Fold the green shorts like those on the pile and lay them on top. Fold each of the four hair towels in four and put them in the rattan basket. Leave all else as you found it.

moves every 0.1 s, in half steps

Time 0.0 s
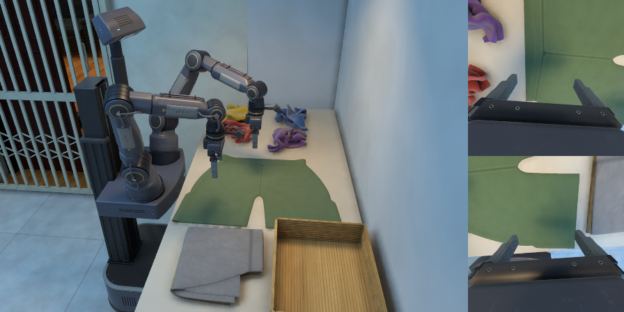C532 R483702554500600500489500401110e407628540 L522713624500600500489500401110e459637668

R498498500 L498498500
R498496500 L498496500
R498488500e502488500 L498488500e500490500
R498476502e502476500 L498476502e500476500
R498464502e502464500 L498464502e502464500
R498456500e502460500 L498456500e500460500
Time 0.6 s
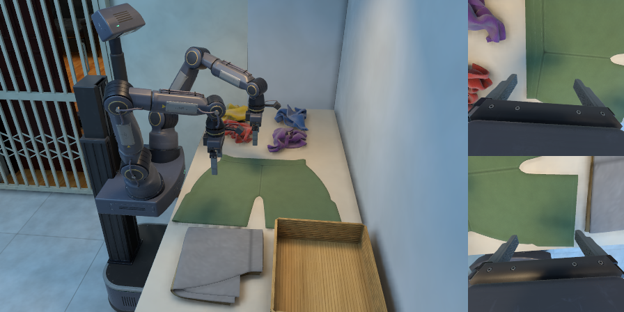C532 R483698554500600500489500401110e407624540 L521708624500600500489500401110e459632668

R498446500e500456500 L498446500e500456500
R498444502e500456500 L498444500e500456500
R498450502e500456500 L498450500e500456500
R498458502e502456500 L498456502e502458500
R498458500e502456500 L498456502e502456500
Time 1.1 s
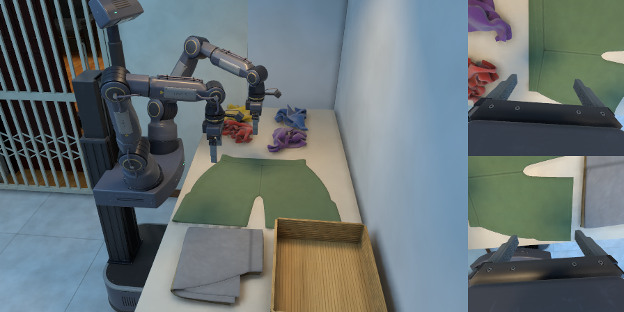C532 R483685554500600500489500401110e407613540 L521695624500600500489500401110e459621668

R498454500e502456500 L498456502e502456498
R498452500e502456500 L498454500e500456498
R498454502e502456502 L498454500e502458500
R498458502e502456502 L498456500e502458500
R498458502e502456500 L498458502e502458500
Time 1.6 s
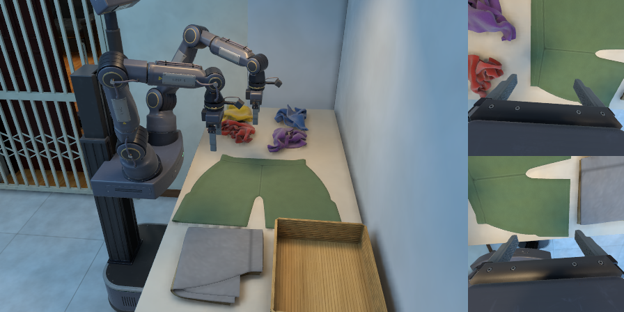C532 R483674555500600500489500401110e407601540 L522684624500600500489500401110e459609668

R498458500e502456500 L498458500e502458498
R498454500e502456500 L498456500e502456500
R498454502e502456500 L498456500e500456500
R498454500e502456500 L498454502e500456500
R498456500e502456500 L498454502e500456500
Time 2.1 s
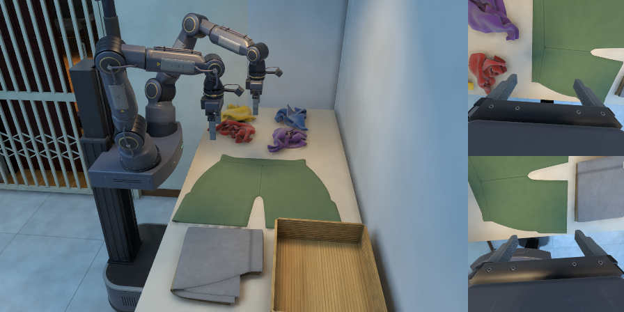C532 R483662554500600500489500401110e407590540 L522673624500600500489500401110e459598668

R498456502e502456500 L498456502e500458500
R498456502e502456500 L498456500e502456500
R498464502e504456500 L498464500e504458500
R498476500e504464500 L498474500e504466500
R498488500 Le502482500
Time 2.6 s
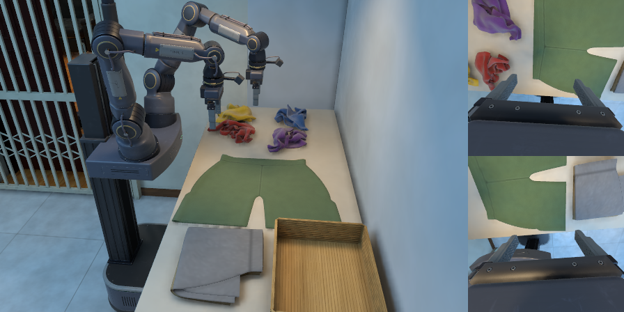C532 R483653555500600500489500401110e407579540 L522663624500600500489500401110e459587668

hold
hold
hold
hold
R496486486 L488480536
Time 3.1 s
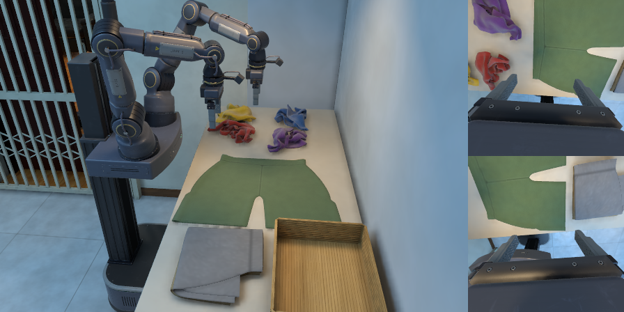C532 R483653554500600500489500401110e407578540 L521663624500600500489500401110e459587668

R495474472 L480466571
R492468467 L474458591
R494470466 L472458592
R496472464 L475460587
R496470462 L475460587
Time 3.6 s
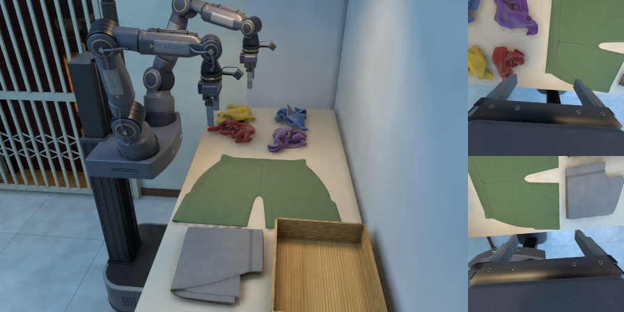C532 R482645545500600500489500401110e404578540 L516653646500600500489500401110e448581681

R496470464 L475460587
R496470464 L474458589
R496470466 L473458587
R496470464 L475460587
R494470464 L475460587
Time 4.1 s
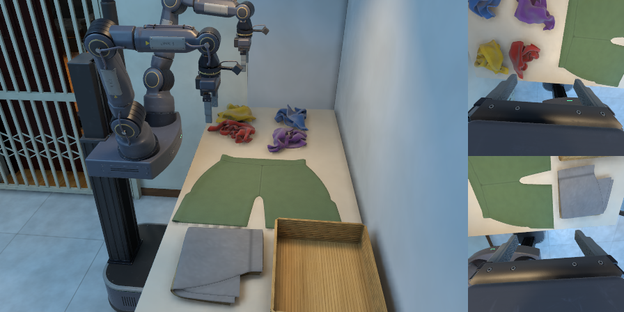C532 R481638536500600500489500401110e403578540 L510642669500600500489500401110e436579690

R494472464 L475460587
R494472466 L475460585
R496470464 L473460587
R496470464 L473458587
R496472464 L473460587
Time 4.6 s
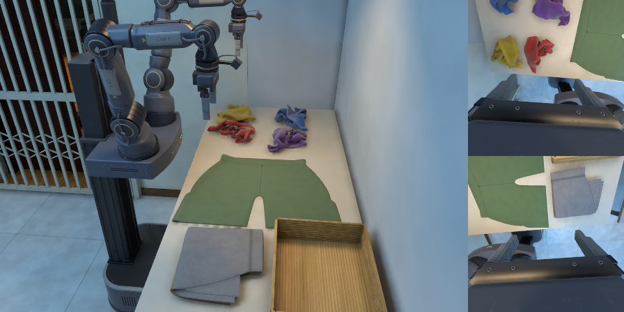C532 R481630526500600500489500401110e403578540 L504632691500600500489500401110e426578695

R496472464 L475458587
R494472466 L477462581
R496482478 L483476550
hold
L498498500
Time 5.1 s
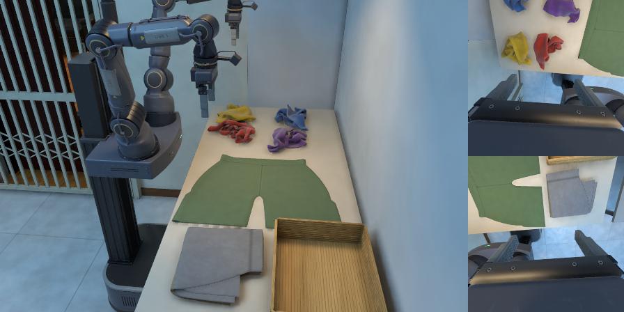C532 R480626521500600500489500401110e405578539 L500626705500600500489500401110e423578697

hold
hold
hold
R496496500 L496498500
R494496501
hold
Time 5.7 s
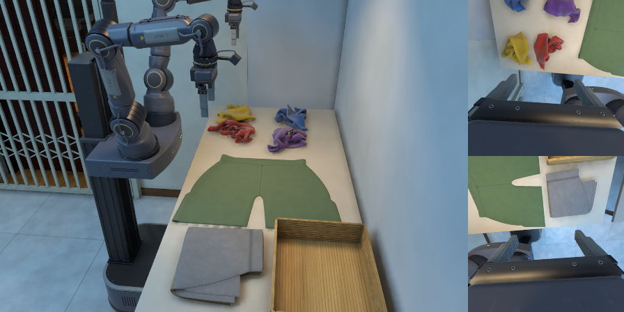C532 R480626521500600500489500401110e405578539 L500626705500600500489500401110e423578697

hold
hold
R498500500
R498506500e500508500 L496506500e498508500
R498518500e498520500 L496518500e498520500
R498530500e500534500 L498530500e500534500
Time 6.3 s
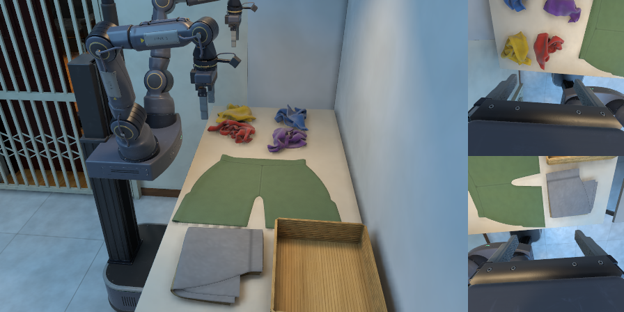C532 R480629521500600500489500401110e405580539 L500629705500600500489500401110e423580697

R498542500e498542500 L498542500e500542500
R498554500e496544500 L498554500e498544500
R496550500e496542500 L496550500e498542500
R496542500e498542500 L496542500e498542500
R496540500e500542502 L496540500e498542500
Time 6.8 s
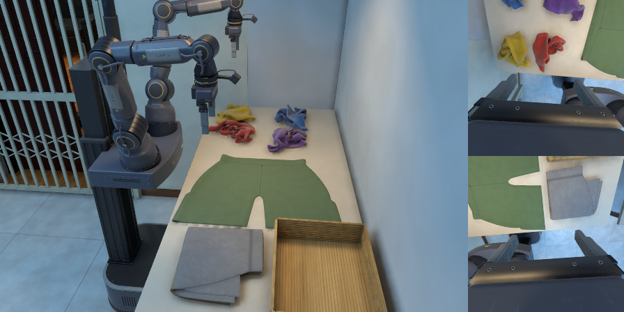C532 R480641521500600500489500401110e404591539 L500641705500600500489500401110e422591697

R498542500e500542500 L498542500e500544500
R498542502e500542500 L498542500e500542500
R498540500e500544500 L498538500e500542500
R498538500e500544500 L498538500e500542498
R498538500e500542500 L498538500e500542500
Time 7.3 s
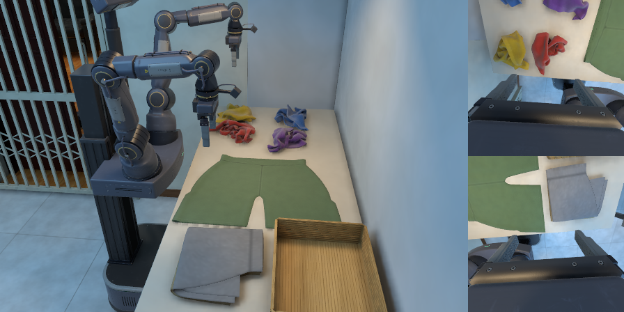C532 R480652521500600500489500401110e404602539 L500652705500600500489500401110e422602697

R498542500e500544500 L498544498e500544500
R498542500e498544500 L498544500e500544500
R498540500e498544500 L498540500e500544500
R496536500e498542500 L496534500e500544500
R496526500e500542502 L496526500e500542500
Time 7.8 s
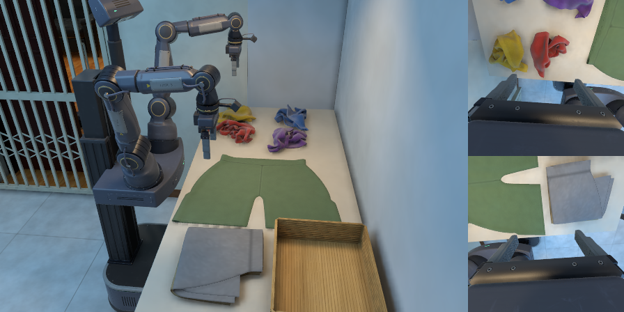C532 R480662521500600500489500401110e404613539 L500662705500600500489500401110e423613697

R498514500e500526500 L498514500e500526498
hold
R498500498
hold
hold
R534524500497504492495 L523522475498510496495
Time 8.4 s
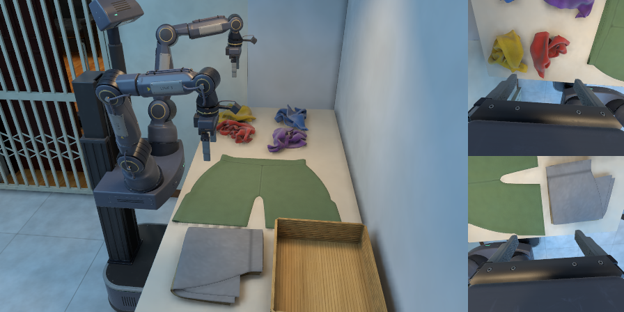C532 R480663521500600500489500401110e405616539 L500663705500600500489500401110e423616697

R569546502494508485490 L549546452495520494490
R591560502494510483500 L565560436495524492500
R589558500494510483485 L564558439495524492489
R585558501494508483500 L560556441495524492500
R585556501494508481495 L560556441495524492495
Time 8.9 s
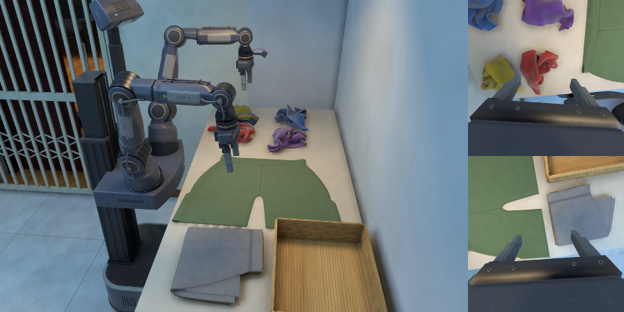C532 R500677521513599495481497402095e416618538 L515677690505600496470497405095e434617694

R587556501494510481500 L560556441495524492500
R589556502494510481495 L560556439495524492495
R589556502494510481500 L562556439493524491500
R589556500494510481495 L564556439493524491495
R589556500494510481500 L562556441495524492500
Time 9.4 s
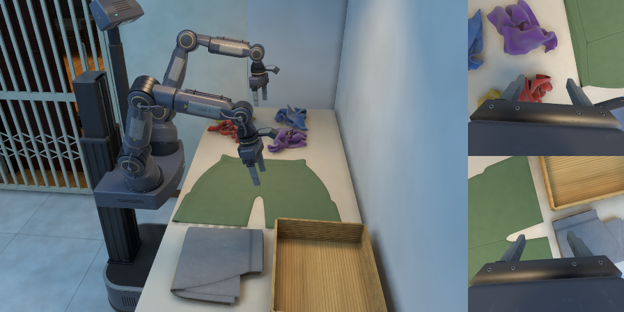C532 R523692521527595488472496404080e430622538 L531692675509599489450495413080e448621690

R589556500494508481495 L562558439495524492495
R589556500494508481500 L562558439495524492500
R587554501494510481495 L560556441495524492495
R587554502494510481500 L560554439495524492500
R585552501494510481495 L560554441493522491495
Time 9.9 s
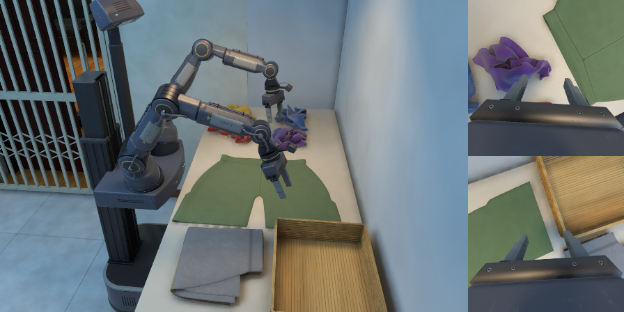C532 R546707521541589480464496407070e448630540 L547707659512598483432495427071e465631685

R589556500494510481500 L562558439493524491500
R589556500492510481495 L560558441495524492494
R587554502492508481500 L560554441495524492500
R587552502494508481495 L560554439495524492496
R586552499494510481500 L560556439495522492500
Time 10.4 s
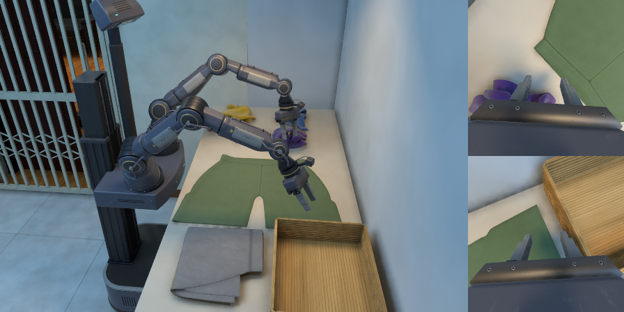C532 R569721521552581472456497410055e466644547 L563722643513596475418497443056e482646678

R587554501494510481495 L559558437495524490495
R585554501494510481500 L562556439495524490500
R579548501494508483500 L556550445495522492500
R550530500495506489500 L534532464495514494500
R518508502497502494500
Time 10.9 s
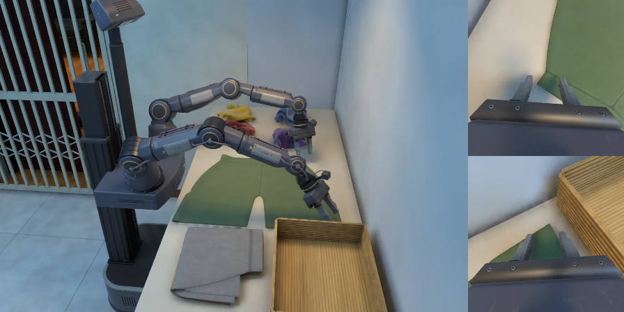C532 R589735521560571464448500414050e480665554 L578736629513594469408499460051e494670667

L498496500500500498500
R496496500
hold
R498502498 L498500502
R504514496 L498512502
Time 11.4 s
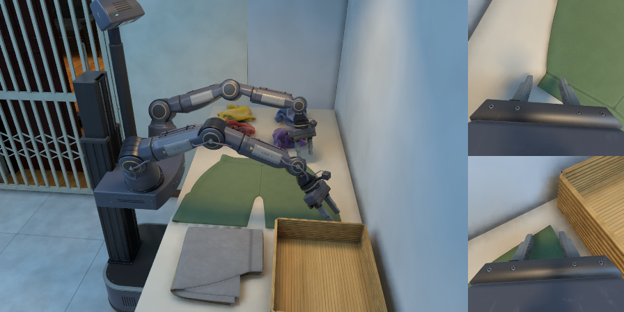C532 R589734521561571463449500414050e480665554 L578736629514594469408500460051e494670666

R507528493 L498526502
R509538491 L498536500
R509534491 L498534500500498500500
R505526493 L498526500
R500518498 L498518500
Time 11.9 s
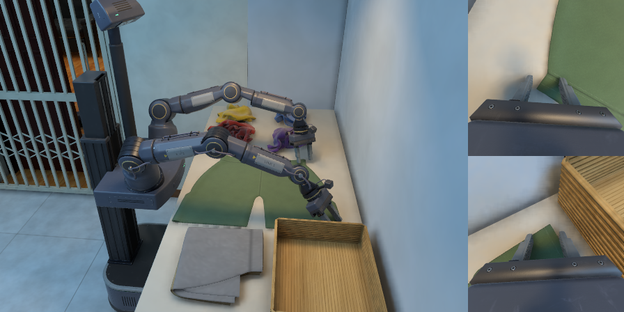C532 R592743519561571463448500414050e483674553 L578743629514594469409500459051e495673667

R498512500 L498512500
R496512502 L498512500
hold
L496506500
hold
hold
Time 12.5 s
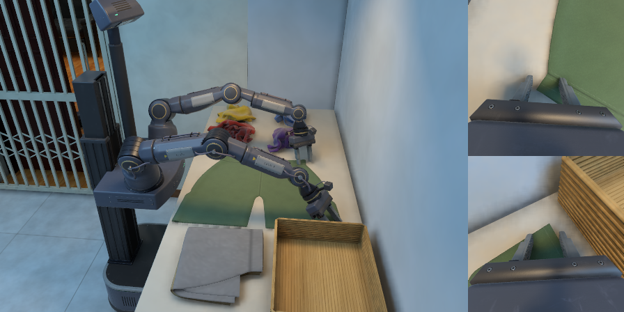C532 R592744519561570463448500414050e483675553 L578745629514594469409500459050e495674666

R496508500502502502493 L498506500500500500493
hold
hold
R496508500502500502504
hold
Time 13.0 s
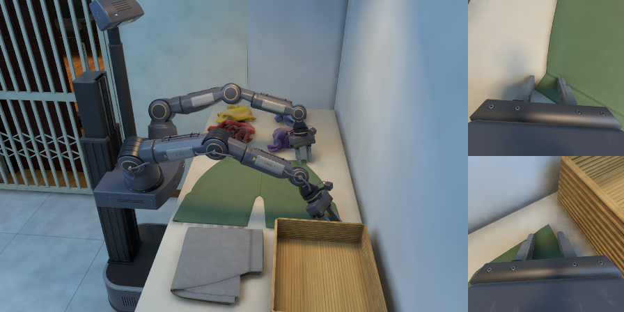C532 R592744519561570463448500415044e483676553 L578745629514594468409499459044e495675666

hold
R496508502500500502493 L498506502502500500494
R498508504 L496506500
R499508506500500502490 L494506501502500500492
R499508508 L492506499
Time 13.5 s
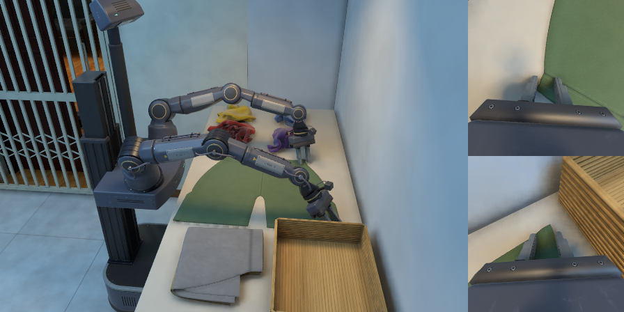C532 R592744519561570463448500415035e483676553 L578745628513594468409499459030e495674666

R499508506502500500490 L492506499500500498494
R501508508 L490506499
R501508506500500502493 L492506499500500500494
R501508508 L490506499
R499508508502500502493 L492506499502500500493
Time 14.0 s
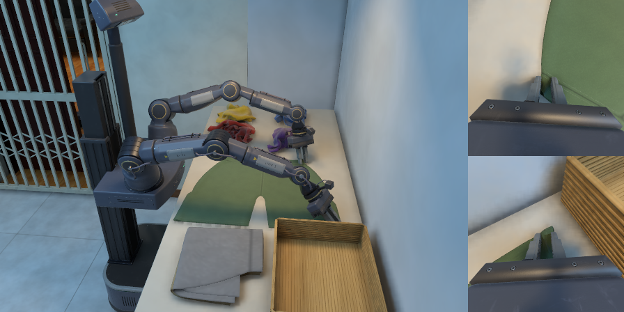C532 R593744521561570463448500415019e484677554 L576745628514594468409500459018e495672668

R499508508 L490506497
R501508506500500502496 L490506499502502500496
R501506508 L490506497
R499506508500500502495 L492506499
R499506508 L490506497500500502495
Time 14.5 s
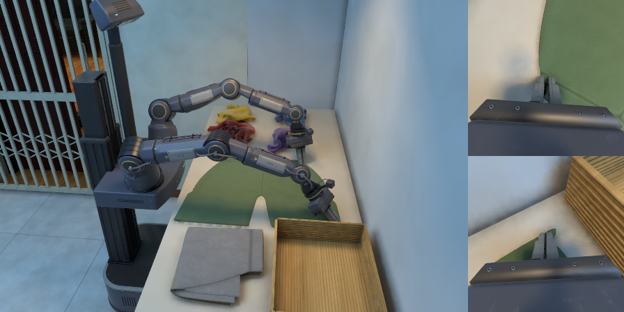C532 R594744522560570463448500415002e484678555 L575745627514594468409500459007e494669668

R501506506 L488506497
R501506508 L490506497
L490504497
R498506504
hold
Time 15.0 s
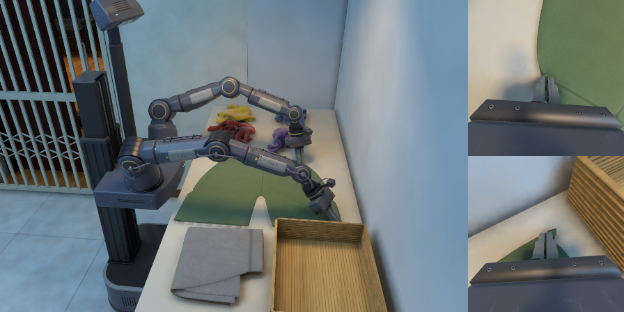C532 R594744523560570463448500415002e485679556 L574745627514594468409500459004e493668669

R496506502
hold
hold
R494476503502492502500 L494486499502502500500
R490448503502484502500 L492468499506506497500
